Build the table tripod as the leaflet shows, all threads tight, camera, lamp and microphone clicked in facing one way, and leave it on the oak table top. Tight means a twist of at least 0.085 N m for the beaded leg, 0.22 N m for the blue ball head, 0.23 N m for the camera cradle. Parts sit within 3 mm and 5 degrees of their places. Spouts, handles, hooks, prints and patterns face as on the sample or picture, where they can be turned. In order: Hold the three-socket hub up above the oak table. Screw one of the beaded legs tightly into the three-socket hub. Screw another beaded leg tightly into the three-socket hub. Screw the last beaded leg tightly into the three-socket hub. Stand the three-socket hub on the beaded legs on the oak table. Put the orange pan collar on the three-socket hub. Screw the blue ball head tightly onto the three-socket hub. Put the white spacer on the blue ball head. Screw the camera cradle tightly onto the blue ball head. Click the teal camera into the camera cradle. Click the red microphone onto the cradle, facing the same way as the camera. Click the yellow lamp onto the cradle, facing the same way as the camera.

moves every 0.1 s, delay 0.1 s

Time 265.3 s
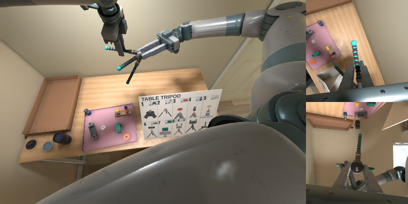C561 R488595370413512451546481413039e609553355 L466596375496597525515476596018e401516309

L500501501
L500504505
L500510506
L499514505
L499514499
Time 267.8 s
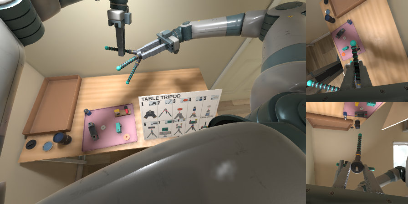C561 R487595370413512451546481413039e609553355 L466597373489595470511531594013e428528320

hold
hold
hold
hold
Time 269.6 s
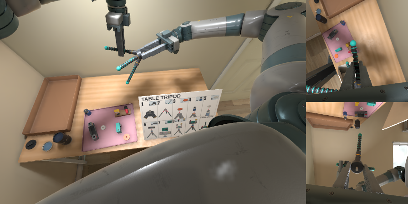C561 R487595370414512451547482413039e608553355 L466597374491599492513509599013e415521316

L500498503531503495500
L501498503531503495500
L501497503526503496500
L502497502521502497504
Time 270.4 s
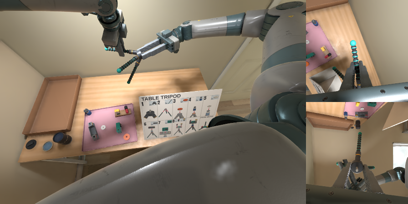C561 R488595370413512451546483413039e609553355 L466597376497594533515468593013e399516308

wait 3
L500497498502501499517
hold
hold
L500497499
hold
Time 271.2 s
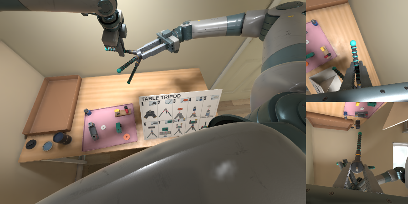C561 R488595370413512451546483413039e609553355 L466597376497594533515467593022e398515308

hold
hold
hold
hold
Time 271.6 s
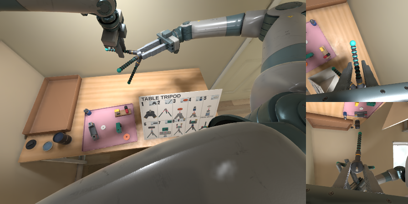C561 R488595370413512451546481413039e609553355 L466597376498594535516466593030e398516307

hold
L499500499
hold
hold
L499499499
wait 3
L500494496500500500527
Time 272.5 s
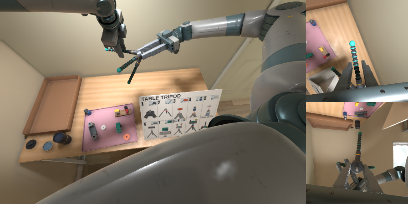C561 R488595370413512451546481413039e609553355 L466597377498594535516466593030e398516307

L500488492e499492497
L499480482500501500500e496485493
R499499498501500500500 L498477470499503501500
R495503499505499500500 L497479454497505502500
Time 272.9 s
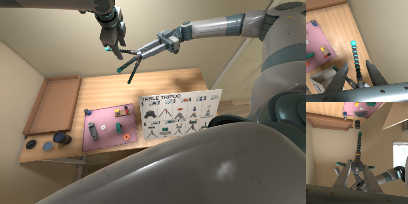C561 R488595370414512451546481413039e609553355 L466593373498594535516466593057e396512305

R489510500511498498500 L496486442496507502500
R479522503523495496500 L494497436495508502500
R470535506534492494500 L493510436494509502500e481496486
R461546509544487492500 L494526442494509502500
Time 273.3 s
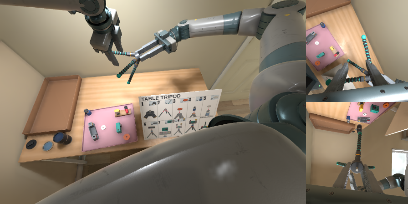C561 R483601371416525451550497413039e603552358 L465590355498595531525470592057e390508300

R457553512549482490500 L495540449493509503500
R455556513551477489500 L496553456493510503500
R454557514551473488500 L497560462493510502500
R455557515549468487500 L497565464494510502500e494540510
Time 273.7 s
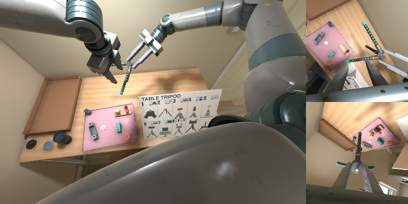C561 R469619375432559456569532435039e584546366 L463605341498597524535478591057e387514301

R455555515546464486500e398477514 L497566464494510501500e497542510
R456554515542461484500e389482507 L497566464494510501500
R457554515538458482500e381491498 L497565464494510501500
R457553515534456480500e376505488 L497566465494510501500
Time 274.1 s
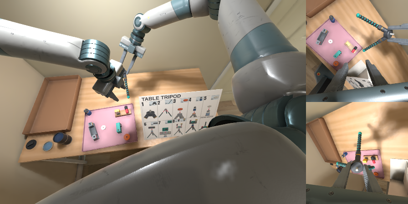C561 R456637380460586468592537487039e552539370 L463626330499598518545484588057e386527304

R458552515530454478500e375520477 L498566465494510501500
R461551514525456478500 L498566465494510501500
R465549512520460479500e397554461 L498565465495510501500
R475545508513470484500e419557461 L498566465495510501500e496561498
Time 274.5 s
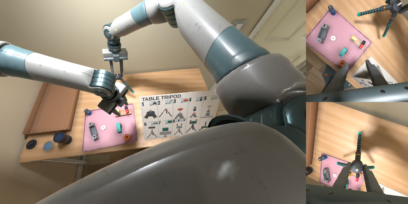C561 R444654386495599485591511540039e516547362 L462647320500599512555490583057e387543306

R484540504508480489500e441554465 L498566465495510501500e494568493
R493530501504489494500e464541475 L498565466494510501500e491573485
R499522499502495497500e480532484 L499565466494510500500e492573480
L499564467495510500500e496564481
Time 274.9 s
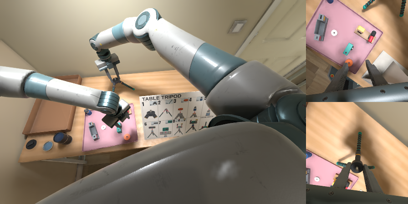C561 R439664388507599492583499556039e502560354 L461668310500600506563496577057e386565303

R502505498 L499562468495509500500e500553484
L499555473496508500500
L499545479497506500500e501538485
L500531486e499531485
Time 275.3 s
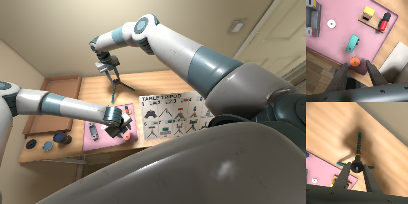C561 R439666388507599492583499556039e501562354 L460686301500600501570499571057e386580298

L500519492e497524486
L501509497500501500500e497514491
hold
hold
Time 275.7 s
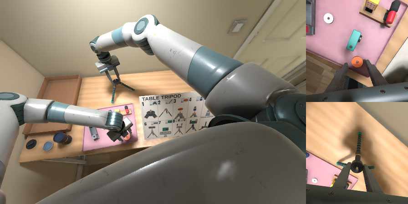C561 R439666388507599492583499556039e501562354 L460691299500600500572500570057e385586294

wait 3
R502498499
R503498499 L502499499
hold
R503498499
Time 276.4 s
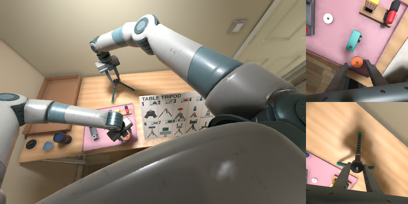C561 R439666388507599492583499556039e501562354 L461691300500600500572500570057e385587294

hold
hold
hold
R502499499 L501504499
R502500499 L500510499
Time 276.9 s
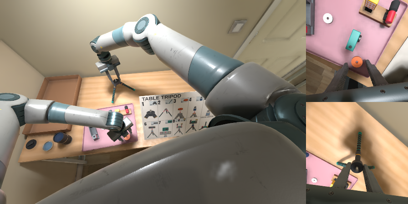C561 R439666388507599492583499556039e502562354 L461691300500600500572500570057e385587294

R502502499 L500516499
R501504499 L500520499
R501505498 L500517500
R501505498 L501512500
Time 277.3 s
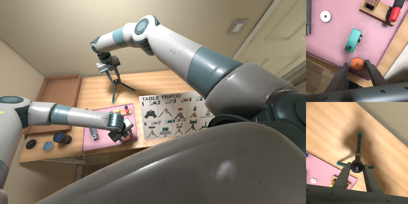C561 R439667388507599492583499556039e501563353 L460697299500600500572500570057e386590293

R501504498
R501503499 L501502499
hold
hold
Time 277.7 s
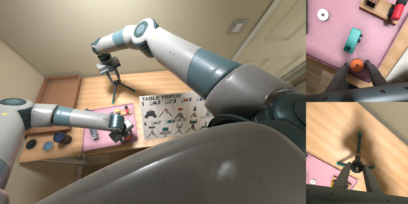C560 R439669388507599492583499556039e500564353 L460699300500600500572500570057e386592293

hold
hold
hold
R502500499500500500517 L501499500500500500478
hold
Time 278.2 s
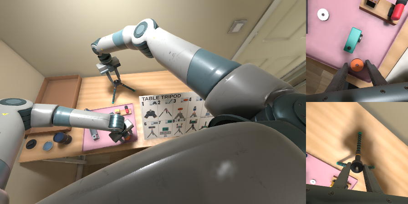C560 R439669388507599492583499556042e500564353 L460699300500600500572500570040e386592293

hold
R501499498
L501499499500500500494
hold
hold
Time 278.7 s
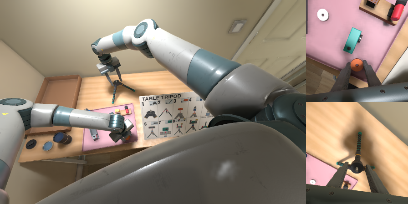C561 R439669388507599492583499556056e500565353 L460699300501600500572500570039e386592293

L500500499
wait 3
R502493498 L501493499
R503487499500499502500 L501486500e498489505
R507477500500496507500 L500473503500499500500e495480507
R513469501500492513500 L498463508500498500500e493472509
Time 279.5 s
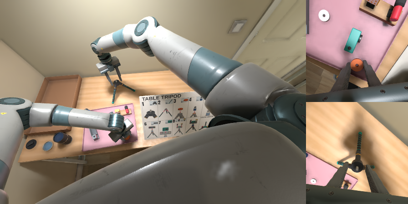C561 R440666388505600492582500557056e504561355 L461695300501600500571500570039e386589293

R519464501500487520500 L496459520500496501500
R524461500500483527500 L494461531500494501500
R527459500502480532500 L490466545500492501500
R529456500503478536500 L487472556500490500500e496470509
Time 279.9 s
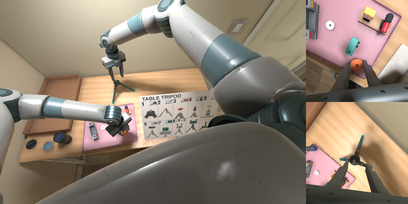C561 R446656389482598492570518570056e529549367 L458684308500600500568500574039e383580296

R531454501506478539500 L485475564500489500500e499472510
R532453501508478540500 L484477568500488500500e502474511
R533453502511479540500 L483478569501488500500e505479511
R533452502513480540500 L483478569501487500500e507481511
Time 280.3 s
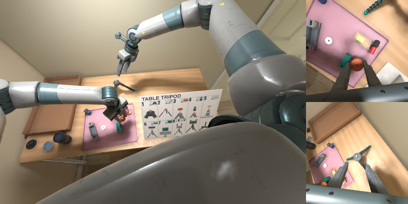C561 R455642389446584491539535585056e565551369 L453676329500600499558501582039e383571299

R534452503516482540500 L482478569501487500500
R535451503518484540500 L482478568501487500500
R536451504519486539500 L483478567501488500500
R537452504520489539500 L483478566501488500500e521492516
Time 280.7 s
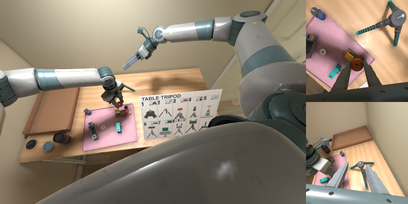C561 R465627389418556490508529595056e595567360 L448670351500600500546500589039e386567303

R536454504520491537500 L483478566501488500500e525492518
R535457504520494535500 L482478567501488500500e530495519
R529464504517496529500 L482479565501488500500e534498520
R522474503513498522500 L483481561501488500500e538500521
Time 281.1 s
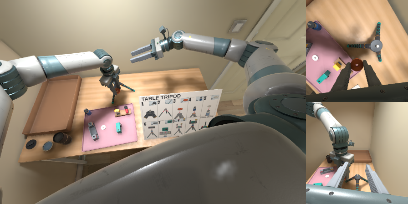C561 R475614391404525491493508599056e609584347 L443663372500600499534501594039e394565308

R513484501508499514500 L486488550501490500500
L489494538501493500500
L493499523501496501500
L496502511
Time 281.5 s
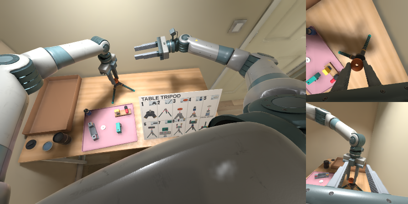C561 R478610391401514491491500600056e611590343 L439660386501600499525501597039e404566313

L498502504
hold
hold
hold
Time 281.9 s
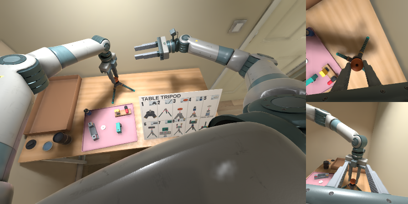C561 R479609391401514491491500600056e611590343 L439661388500600500525500597039e406566313

hold
hold
hold
R498499498 L498499497
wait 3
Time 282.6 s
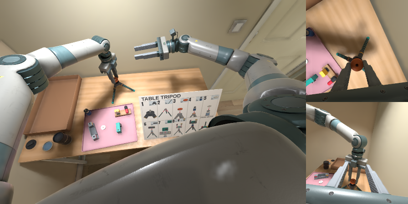C561 R478610391401514491491500600056e611590343 L438661388500600500525500597039e405566313

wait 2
L500499498
L501500498
L501502498
L501504498
L500506498
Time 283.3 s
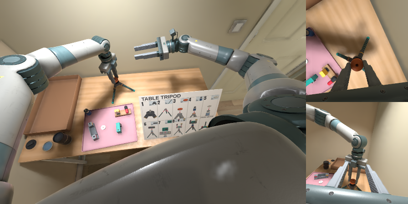C561 R478610391401514491491500600056e611590343 L439662388500600500525500597039e406567313

L500507498
L500508498
L500508499
L500506499
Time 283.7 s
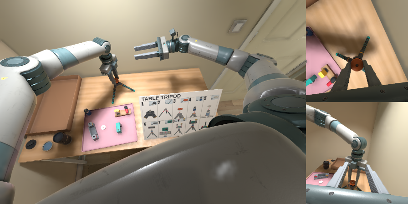C561 R478610391401514491491500600056e611590343 L439664387500600500525500597039e407569313

L500504499
hold
hold
hold
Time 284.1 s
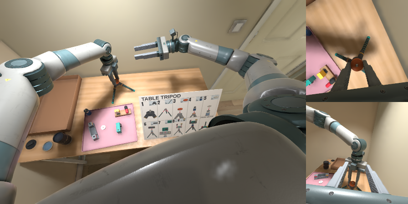C561 R478610391401514491491500600056e610590343 L439666388500600500525500597039e407570313

L499499498
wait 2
R499499498e497495504
Re498487508
Re499479511
Re499474513 L500499498
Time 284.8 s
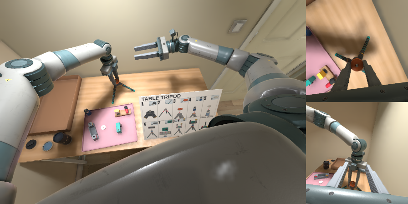C561 R478610391401514491491500600056e611587344 L439666388500600500525500597039e407570313

Re499473513
Re498472513
Re496472514
Re496472513
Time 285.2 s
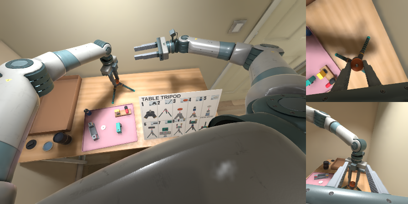C561 R478610391401514491491500600056e611578348 L439667388500600500525500597039e407570313

Re494474513
Re493476512
Re492475512
Re491474512
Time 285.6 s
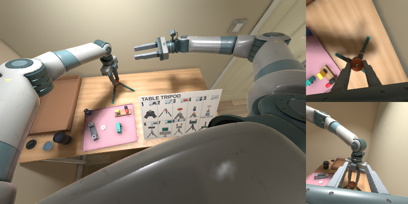C561 R478610391401514491491500600056e611570351 L439666388500600500525500597039e407570313

Re490474512
Re489474512
Re488473512
Re485473513
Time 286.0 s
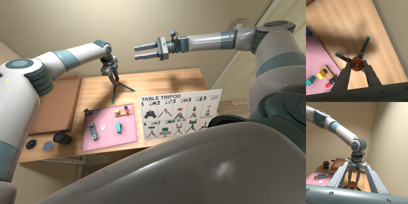C561 R478610391401514491491500600056e608562354 L439667388500600500525500597039e407570313

Re485473512
Re483473512
Re481473512
Re481475511
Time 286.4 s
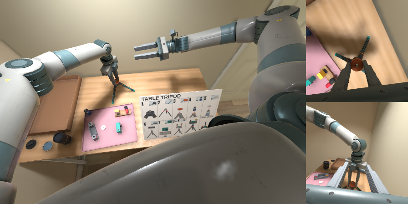C561 R478610391401514491491500600056e604553357 L439666388500600500525500597039e407570313

hold
hold
hold
hold
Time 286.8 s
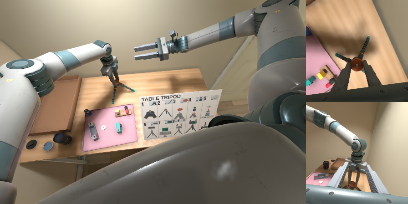C561 R478611391401514491491500600056e602549359 L439667388500600500524500597039e408570313

hold
L500499498500500499513
hold
hold
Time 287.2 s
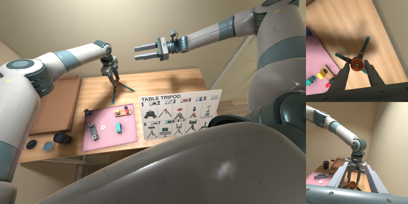C561 R478611391401514491491500600056e602549359 L439667388500600500525500597052e407570313

hold
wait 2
R497503498 L498493497
R495509498 L496487496500499500500
R490520498e490525503 L489481490500497500500
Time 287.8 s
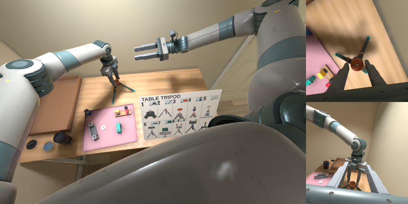C561 R478612391401514491491500600056e601550359 L439666387500600500524500597052e406570313

R486531497e487537503 L480478481500493500500
R481542497e481545503 L467482469500490500500e454483482
R479549496e473545505 L456488459500486500500
R477552496 L449498452500484500500
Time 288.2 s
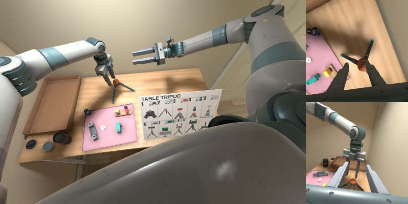C561 R473622391401514491491500600056e597561360 L430660380500600500515500599052e393563308

R476554496500500500500 L446507449500483500500
R476555496 L446515448499482500500
R477555496 L447521449499482500500
R477555496e459543498 L448526450499482499500e458510459
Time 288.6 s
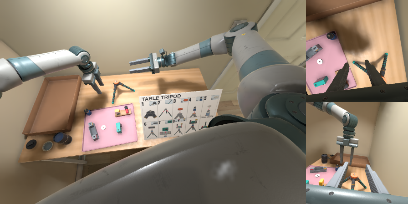C561 R466640390401514490490500600056e587575361 L414663365500600500496500600052e376563296

R477554497e456542496 L448528450500482500500e461510459
R476551496e455540495 L448528451500483500500e465510458
R476546496 L450528452500483500500e469511459
R476536496 L457527458500486500500
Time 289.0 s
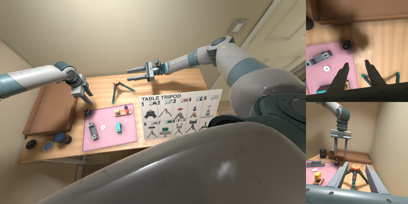C561 R458657389401514490490500600056e574587360 L397672350500600500477500597052e363566282

R477525497 L466524467500488500500
R482515497 L479518479
R488507498 L489512488
R494503499
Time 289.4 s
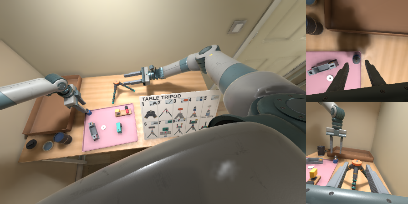C561 R452664389401514491491500600056e567593358 L389680342500600501467500595052e359569274

hold
hold
hold
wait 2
R501498499 L501499500
